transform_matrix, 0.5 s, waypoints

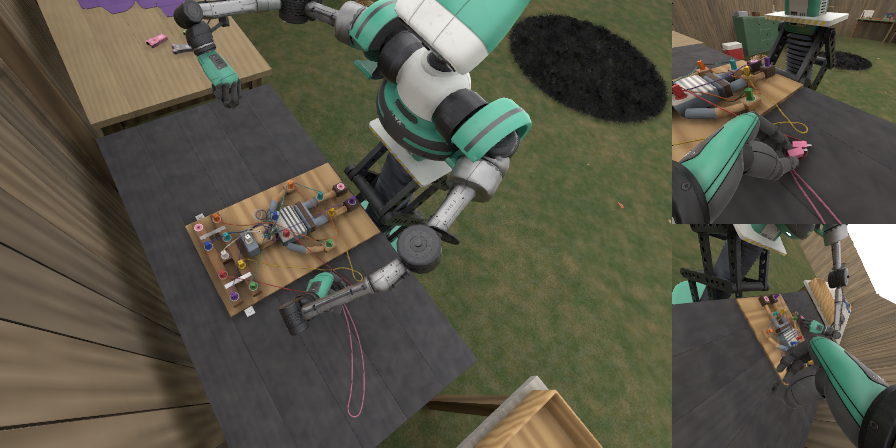R 454 -345 224, 19 8 -98, -39 92 0, 11, tips 22 31 124, 21 63 126, 5 50 120, -9 33 67, -20 34 60. L 421 260 6, -52 34 -79, 56 83 -1, 3, tips 20 -33 126, 21 -58 126, 5 -44 117, -9 -33 67, -20 -34 60. Base. Camera 671 409 928, -34 -33 -88, -83 55 12
right matrix: -0.902 -0.389 0.188 0.454 -0.381 0.921 0.083 -0.345 -0.206 0.003 -0.979 0.224; gripper: 0.011; thumb: 0.022 0.031 0.124; index: 0.021 0.063 0.126; middle: 0.005 0.050 0.120; ring: -0.009 0.033 0.067; little: -0.020 0.034 0.060
left matrix: -0.651 0.557 -0.516 0.421 0.443 0.830 0.338 0.260 0.616 -0.009 -0.787 0.006; gripper: 0.003; thumb: 0.020 -0.033 0.126; index: 0.021 -0.058 0.126; middle: 0.005 -0.044 0.117; ring: -0.009 -0.033 0.067; little: -0.020 -0.034 0.060
base: 0.000 0.000 0.000

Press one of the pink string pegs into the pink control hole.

right matrix: -0.902 -0.389 0.189 0.454 -0.381 0.921 0.082 -0.345 -0.206 0.002 -0.979 0.224; little: -0.019 0.034 0.060
left matrix: -0.831 0.452 -0.325 0.446 0.422 0.892 0.161 0.206 0.363 -0.003 -0.932 0.109; gripper: 0.000; thumb: 0.022 -0.043 0.123; index: 0.021 -0.053 0.125; middle: 0.005 -0.045 0.117; ring: -0.009 -0.033 0.068; little: -0.019 -0.035 0.060
